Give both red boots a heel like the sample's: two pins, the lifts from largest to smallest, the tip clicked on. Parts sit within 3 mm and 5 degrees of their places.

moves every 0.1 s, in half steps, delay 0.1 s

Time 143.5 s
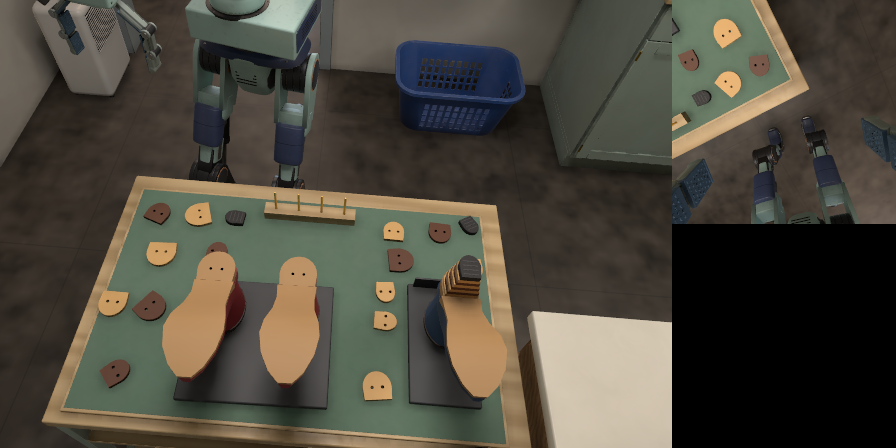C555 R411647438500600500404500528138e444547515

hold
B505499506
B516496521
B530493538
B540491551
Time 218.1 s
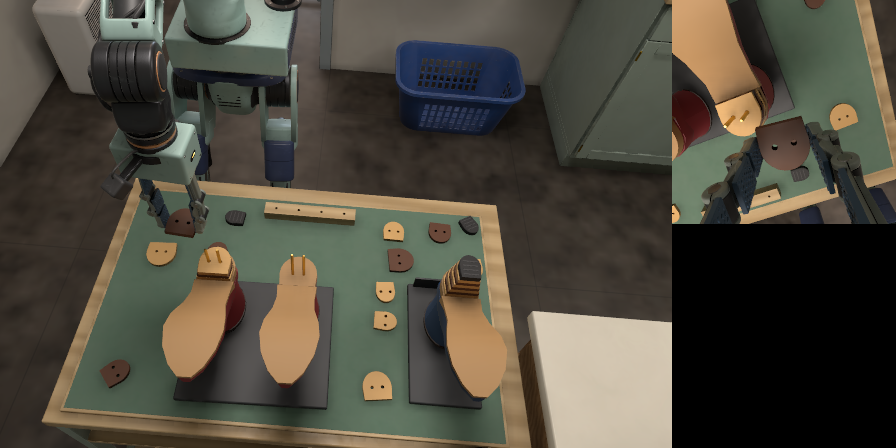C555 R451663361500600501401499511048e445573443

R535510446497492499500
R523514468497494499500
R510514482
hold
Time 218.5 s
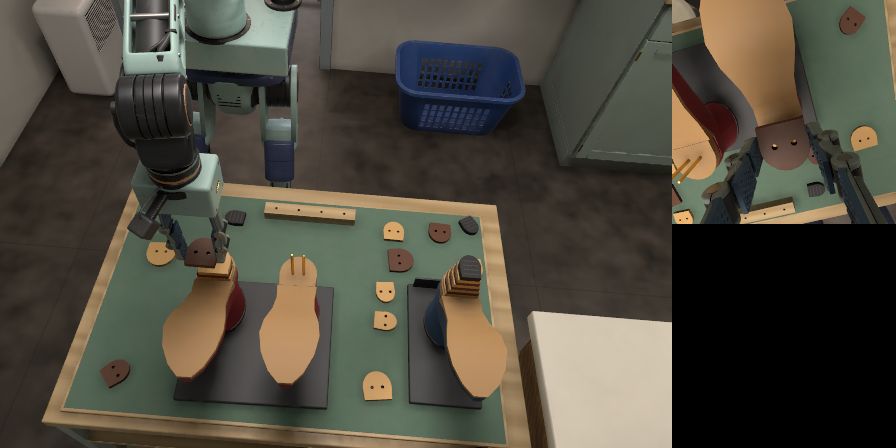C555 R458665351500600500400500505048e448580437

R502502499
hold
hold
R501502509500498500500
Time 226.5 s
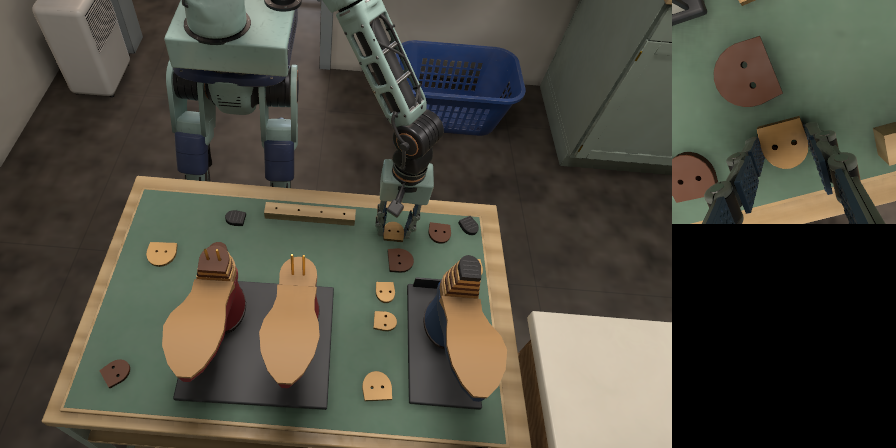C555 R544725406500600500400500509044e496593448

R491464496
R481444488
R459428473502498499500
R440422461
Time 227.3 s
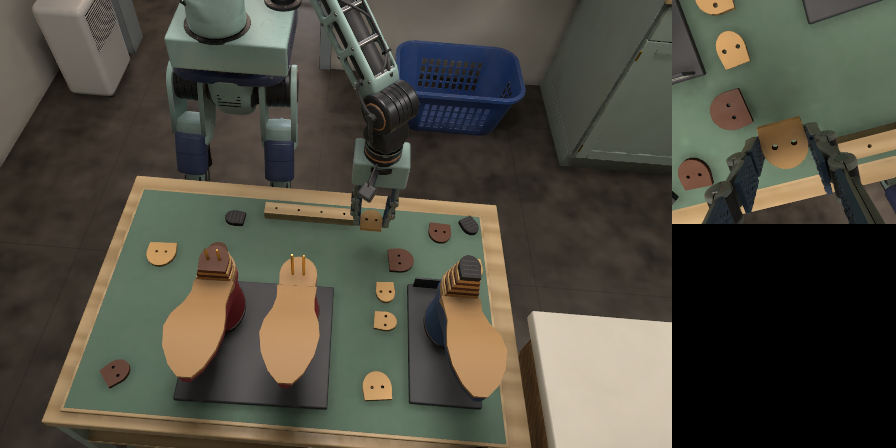C555 R524698394501600500400501508044e477576450

R416434445
R413434445
R412434446
R412436443501498502500
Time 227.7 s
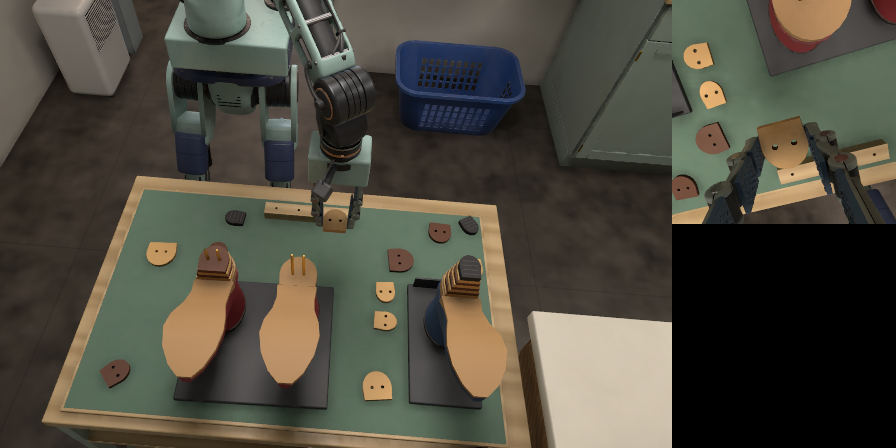C555 R505683382501600501400500507044e466571449

R411440441
R410446439
R410450439
R409456438498498501500
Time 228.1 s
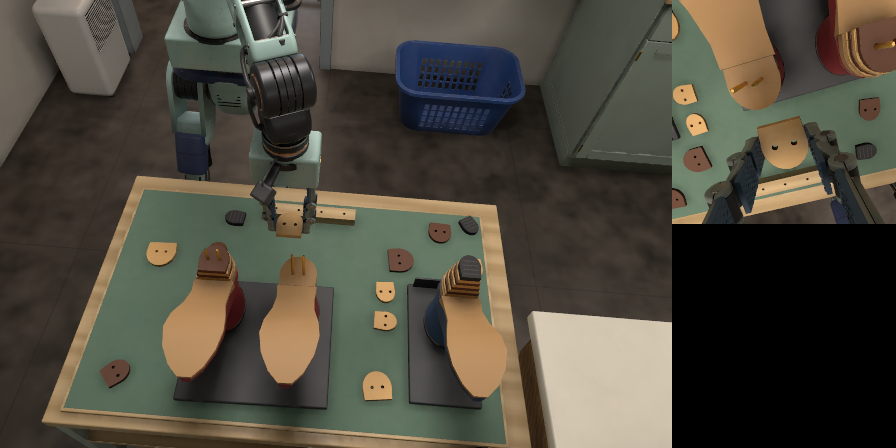C555 R485670369500600501400500506044e457572446

R408468436
R415482439
R427496448
R444506461
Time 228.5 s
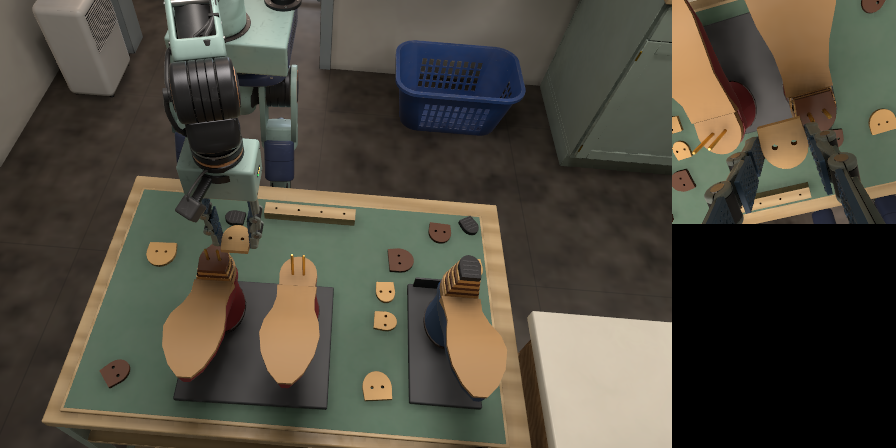C555 R468664357500600501400500506044e451576441

R466512474
R483512487
hold
hold
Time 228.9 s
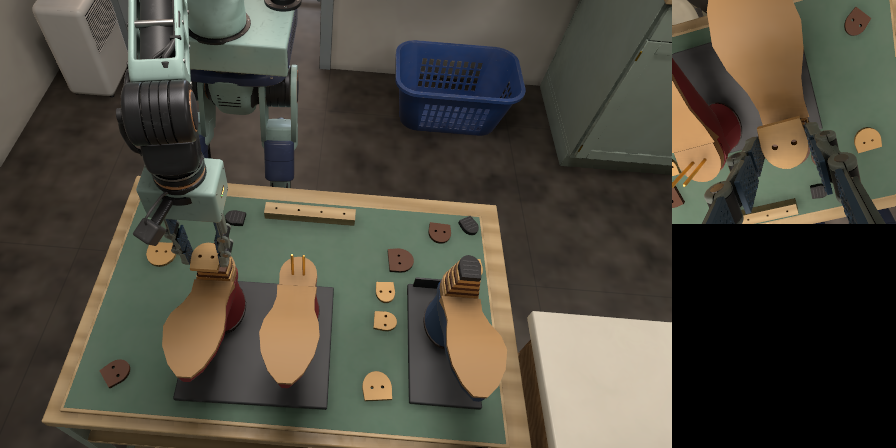C555 R459666350500600500400500506044e448581436

hold
R500500500
hold
R501502509
R501504521
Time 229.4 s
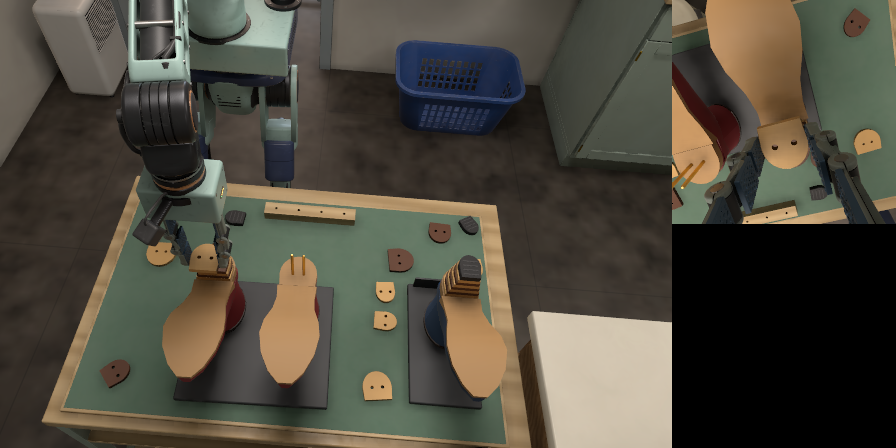C555 R459666351500600500400500506044e448580437

R501504525
R500506528
R502510522
R502510515
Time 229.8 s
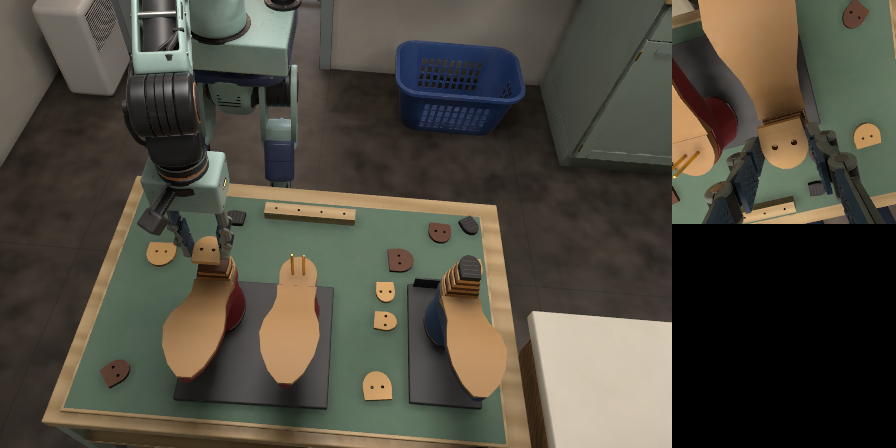C555 R459667356500600500400500506044e448575441

R500508507
R499508503
R500508500
R500510500
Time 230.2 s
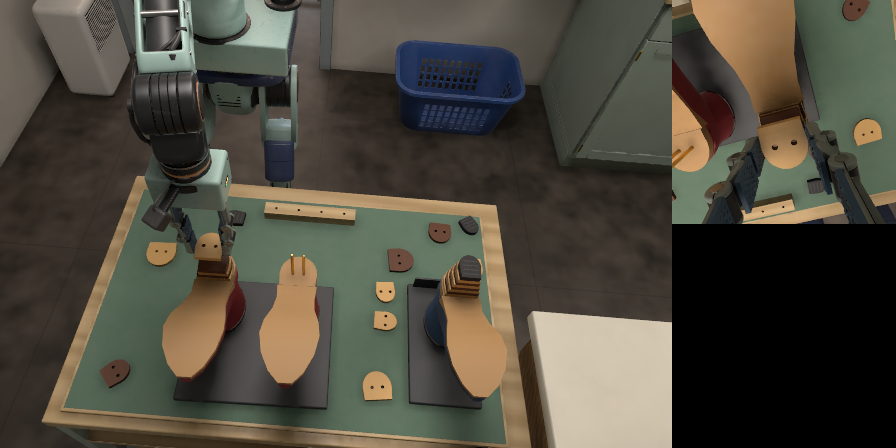C555 R459669358500600500400500506044e448575441

R500514500
R500514500
R500508500
hold
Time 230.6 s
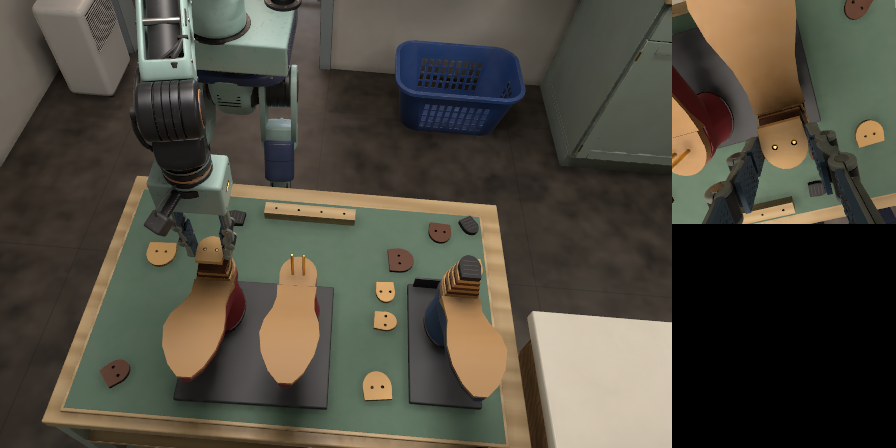C555 R459672358500600500400500506044e448576441

hold
R500516500
R501528502e491506493
R500528500
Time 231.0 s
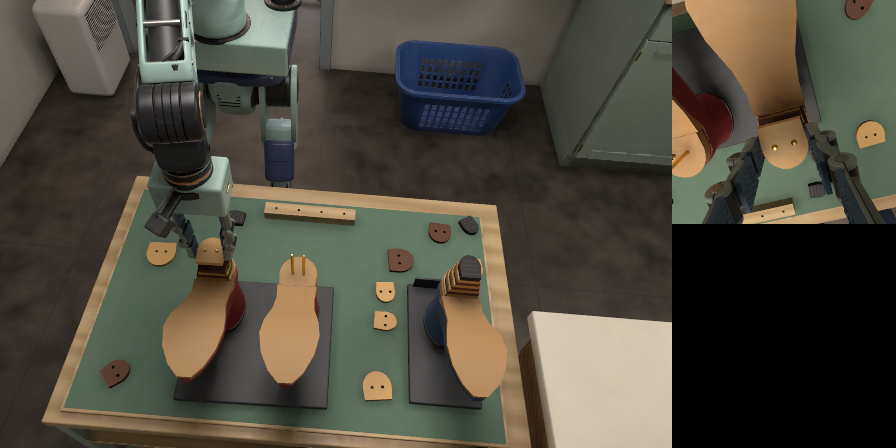C555 R459674358500600500400500506044e447576440

R498516501499500498515
R500508500
hold
hold
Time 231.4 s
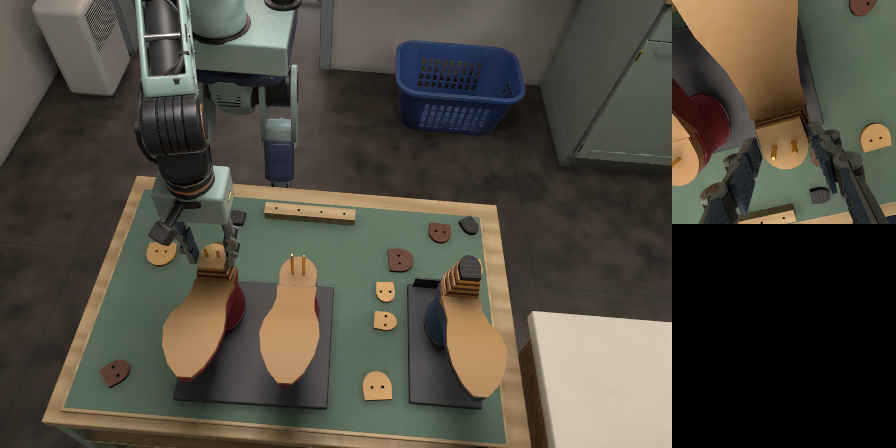C555 R459677358500600500400500506060e446577440

hold
hold
R500494500
R500486500
R495468496498498501500
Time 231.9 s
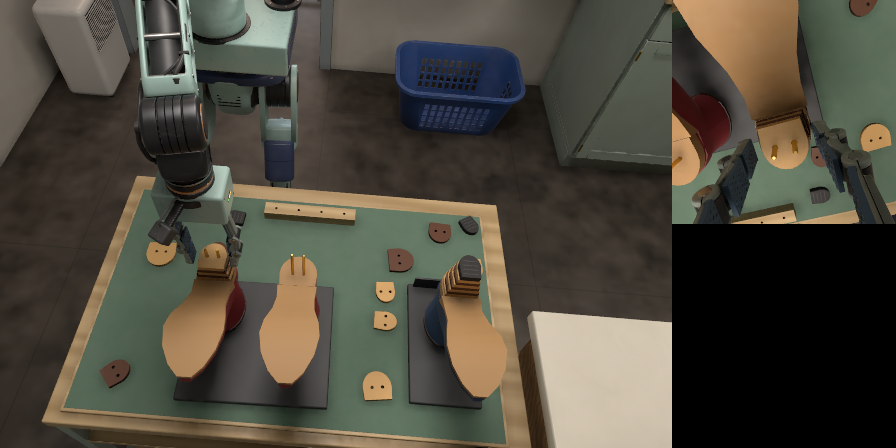C555 R459676358500600500400500506059e446576440

R487456489498492501500
R465454477496482500500
R442468462490474499503
R423494453489466497500
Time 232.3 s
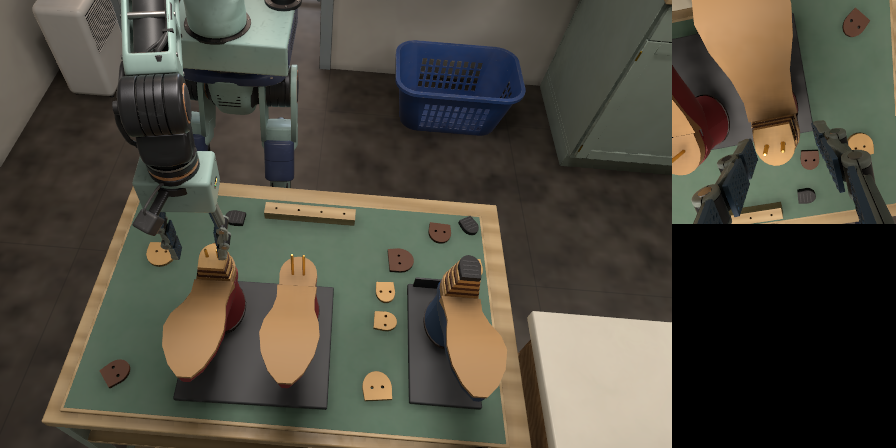C555 R452667353500600496400500493060e443575441

R414520449489460497500
R414546446487462498500
R418560449489464497500
R426572451489468497500
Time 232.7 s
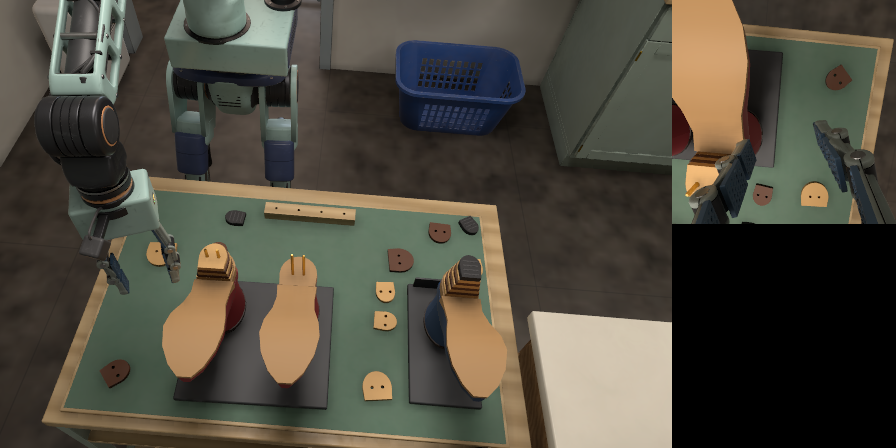C555 R433675342505599489407500464062e431584435

R433580449488470496500
R442588453491474496500
R449592458491478496500
R460594464492480495500
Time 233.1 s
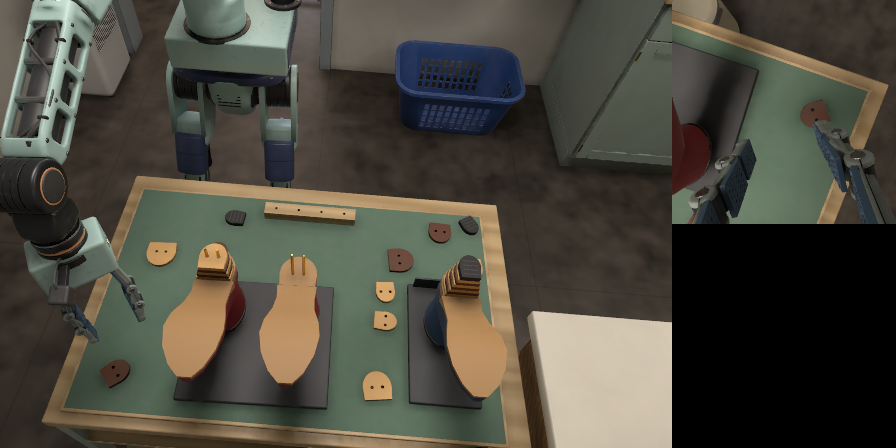C555 R420695332511598484416501446062e420602427

R470588469493484497500
R481576479495490499500
R490560487496494500500
R496540493
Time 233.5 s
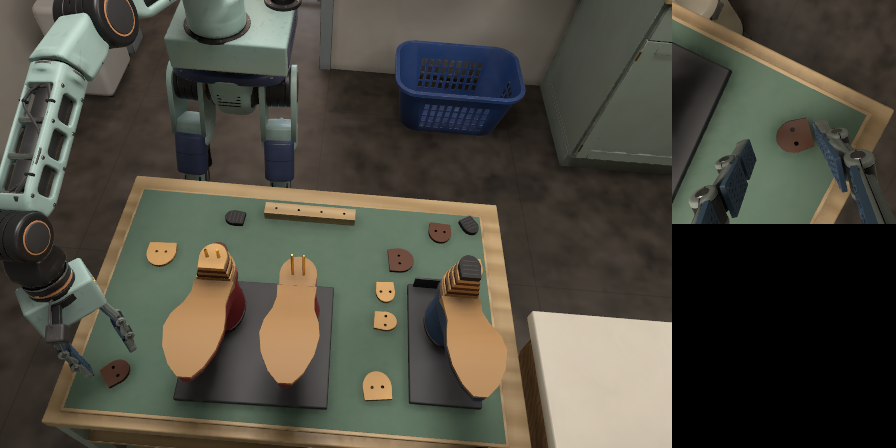C555 R415711327515597482421500438062e417618423

R501526497
R502510499499500498500
R500502500
R497500499500500500500
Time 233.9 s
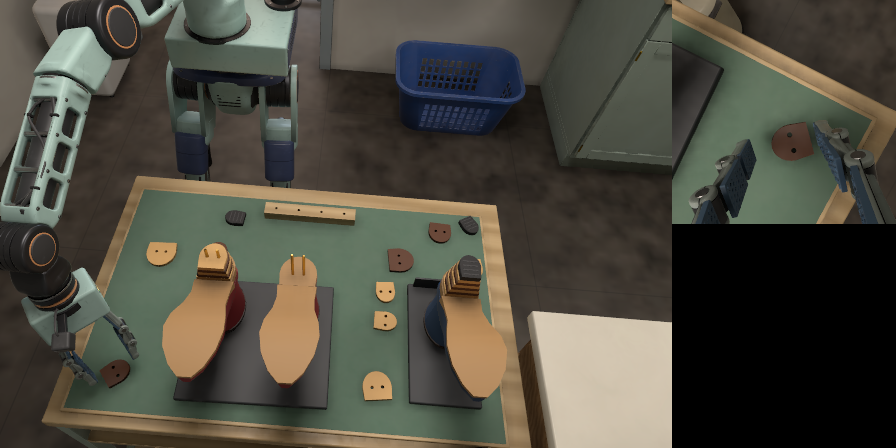C555 R415715326515597481421500438062e417621423

R500500500
R500502500
R498510501
R497522499
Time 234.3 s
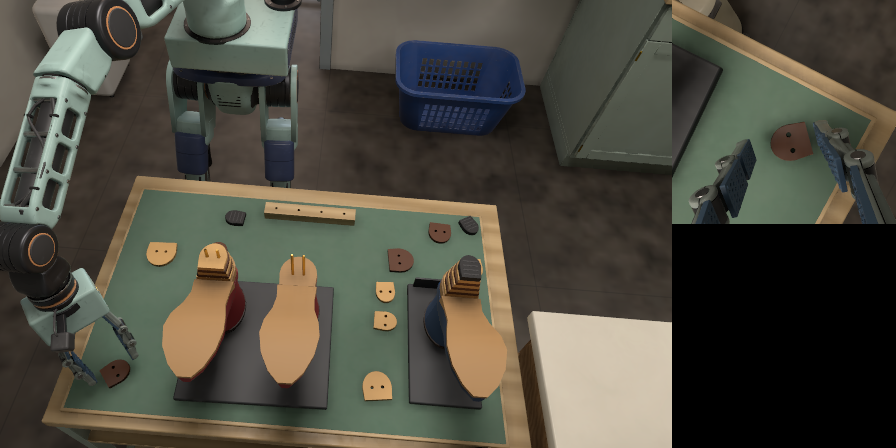C555 R414716326515597481421500438062e417622423

R496530498
R497534499500498500500
R497530499
R500522500
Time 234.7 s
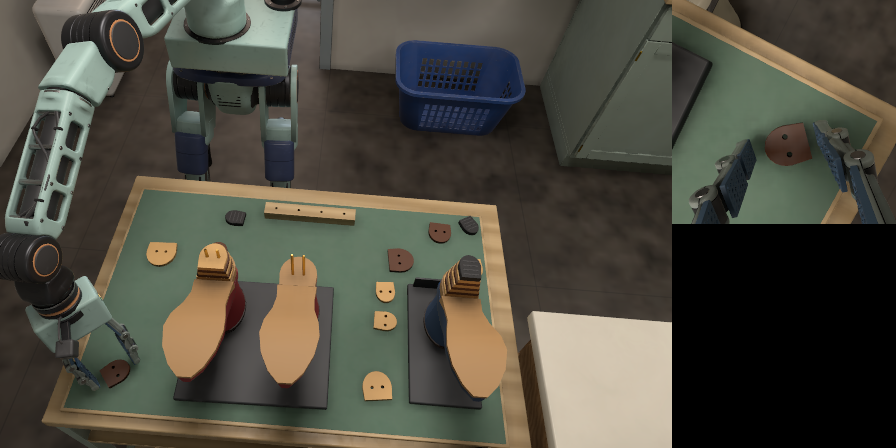C555 R414722326515597482422500437062e417627422

R500512500
R500506500
R500504500
hold
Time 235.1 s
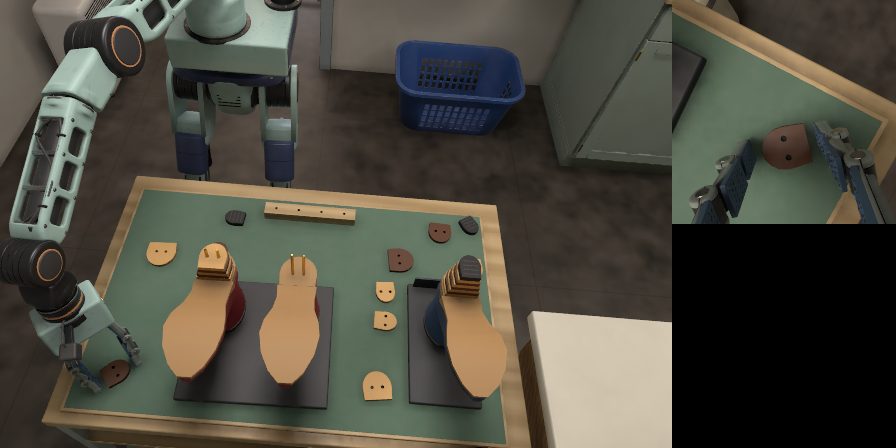C555 R414724326515597481422500437062e417629422

hold
R500500500500500500471
hold
hold
hold
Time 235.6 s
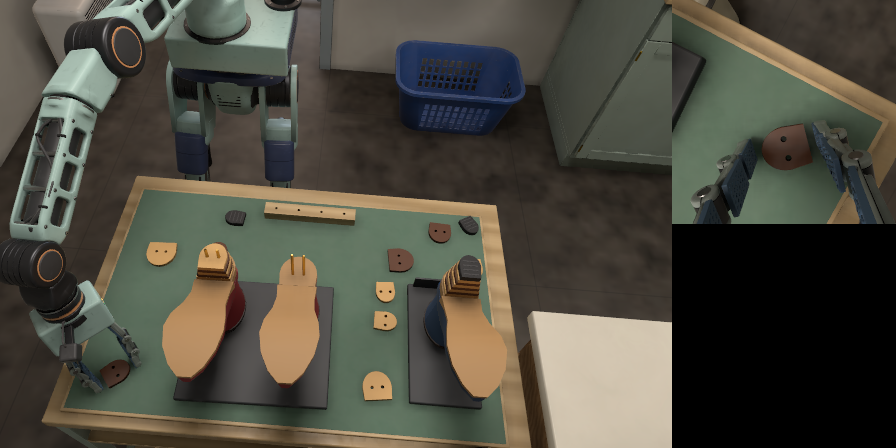C555 R414724326515597481422500437056e417629422

hold
hold
hold
hold
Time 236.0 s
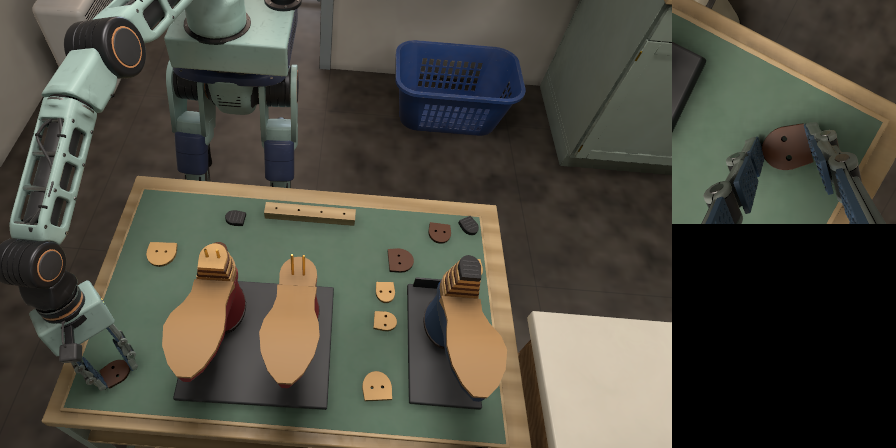C555 R414724326515597481422500437045e417629422

hold
hold
R500494500
R501482502
R502460503
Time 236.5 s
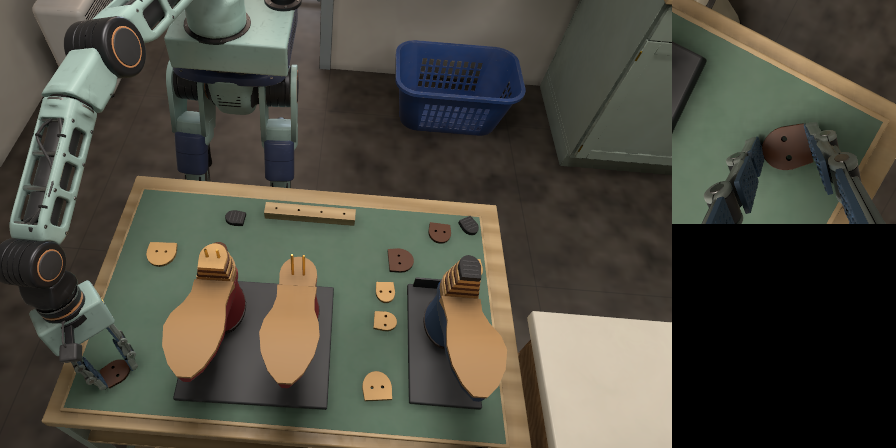C555 R414723326515597481422500437044e417627422

R507438508500496500500
R519416517500490500500
R530402527500484500500
R540394536501480502500
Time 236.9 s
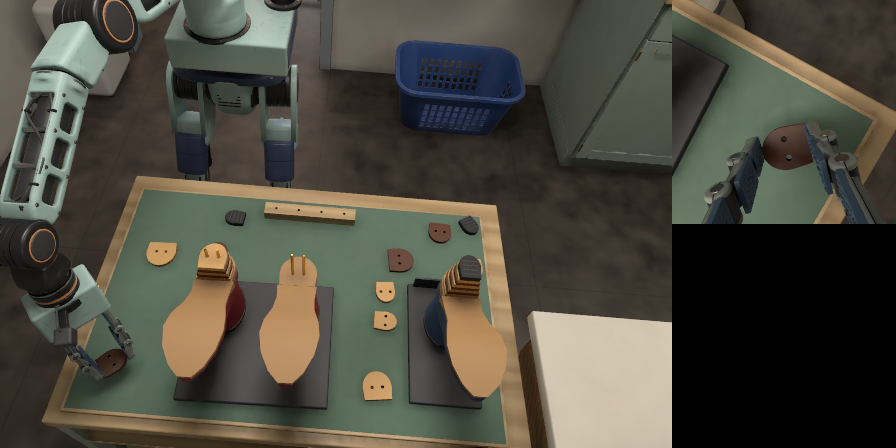C555 R417708329516597481425499434044e416610426

R546398542503476501500
R554400547502472499500
R557402550502472499500
R564408548502470499500
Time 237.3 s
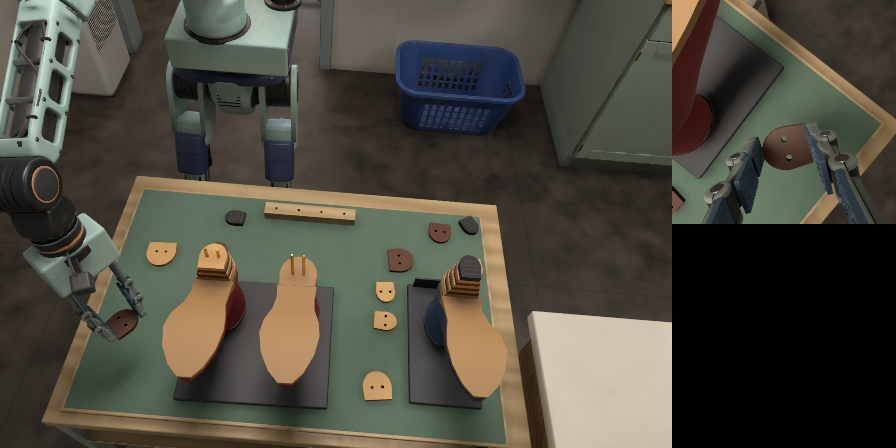C555 R426688337518597484437499422044e418594432

R571414549503466498500
R581422550503464498500
R590434549502460499500
R594456544500458500500
